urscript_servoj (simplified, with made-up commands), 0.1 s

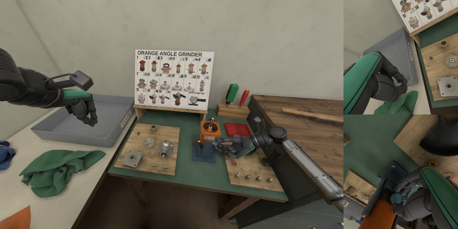R joints 17 46 -9 92 98 -80 100, 480 -213 70, 11 99 -1, 4 -1 -100, 23, tips 15 27 125, 24 65 126, 6 66 126, -10 40 64, -21 39 57. L joints 78 81 -51 137 69 -87 61, 427 254 263, 1 -1 -100, -99 -12 -1, 0, tips 14 -39 123, 19 -50 125, 7 -44 68, -10 -41 61, -22 -40 55. Torso joints 227. Base. Head 0 31. Camera 153 0 518, 77 0 -64, 0 -100 0
right: servoj([0.2978, 0.8055, -0.1620, 1.6115, 1.7048, -1.3887, 1.7458])
right: rq_move(193)
right: set_thumb([0.015, 0.027, 0.125])
right: set_index([0.024, 0.065, 0.126])
right: set_middle([0.006, 0.066, 0.126])
right: set_ring([-0.010, 0.040, 0.064])
right: set_little([-0.021, 0.039, 0.057])
left: servoj([1.3557, 1.4083, -0.8901, 2.3954, 1.2000, -1.5150, 1.0564])
left: rq_move(255)
left: set_thumb([0.014, -0.039, 0.123])
left: set_index([0.019, -0.050, 0.125])
left: set_middle([0.007, -0.044, 0.068])
left: set_ring([-0.010, -0.041, 0.061])
left: set_little([-0.022, -0.040, 0.055])
set_torso([0.227])
set_base([0.000, 0.000, 0.0000])
set_head([0.0002, 0.5489])

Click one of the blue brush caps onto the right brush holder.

right: servoj([0.2845, 0.8255, -0.1384, 1.6115, 1.7251, -1.4038, 1.7357])
right: set_index([0.024, 0.066, 0.126])
right: set_middle([0.007, 0.066, 0.126])
right: set_ring([-0.010, 0.040, 0.066])
right: set_little([-0.021, 0.039, 0.059])
left: set_thumb([0.014, -0.042, 0.122])
left: set_index([0.018, -0.051, 0.125])
left: set_little([-0.021, -0.040, 0.055])
set_base([0.000, 0.000, -0.0004])
